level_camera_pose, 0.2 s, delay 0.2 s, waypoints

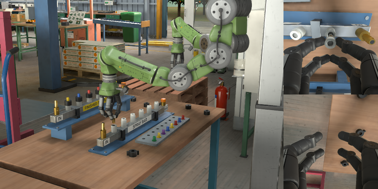R 210 429 2231, 0 100 0, -35 0 -94, 28, tips 18 -22 147, 18 21 147, -18 21 147, -18 -21 147. L -134 505 1567, 0 100 0, -50 0 -87, 15, tips 18 14 147, 18 -17 146, -18 -7 144, -18 5 144. Base. Camera 633, 0 26 97, 100 0 0
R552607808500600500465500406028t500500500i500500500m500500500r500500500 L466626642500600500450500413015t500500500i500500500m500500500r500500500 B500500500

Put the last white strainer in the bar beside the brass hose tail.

R552607808500600500465500406029 L466628642500600500450500413001t500489496i500516494m500509496r500492496
